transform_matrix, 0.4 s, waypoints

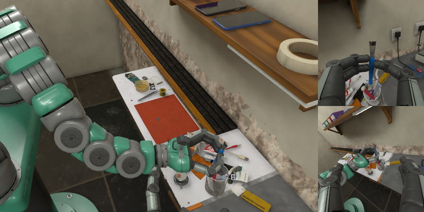R 542 -476 302, 59 75 -30, 69 -66 -28, 126, tips 0 -75 146, 12 74 147, -12 74 147. L 689 -327 215, 99 -9 -6, -10 -96 -25, 5, tips 0 13 129, 12 -10 130, -12 -9 131. Camera 432 -730 761, 16 74 -65, 98 -22 0
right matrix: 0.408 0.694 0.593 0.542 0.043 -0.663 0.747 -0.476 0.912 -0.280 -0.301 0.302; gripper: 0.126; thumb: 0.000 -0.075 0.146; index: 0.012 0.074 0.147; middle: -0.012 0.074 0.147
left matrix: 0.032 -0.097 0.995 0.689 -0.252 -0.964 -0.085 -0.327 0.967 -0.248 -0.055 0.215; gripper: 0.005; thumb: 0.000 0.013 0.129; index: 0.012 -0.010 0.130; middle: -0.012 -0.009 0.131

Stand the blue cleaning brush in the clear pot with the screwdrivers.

right matrix: 0.408 0.695 0.592 0.542 0.043 -0.662 0.748 -0.476 0.912 -0.280 -0.300 0.302
left matrix: 0.024 -0.107 0.994 0.697 -0.250 -0.963 -0.097 -0.343 0.968 -0.246 -0.050 0.208; gripper: 0.000; thumb: 0.000 0.008 0.127; index: 0.012 -0.007 0.129; middle: -0.012 -0.005 0.128
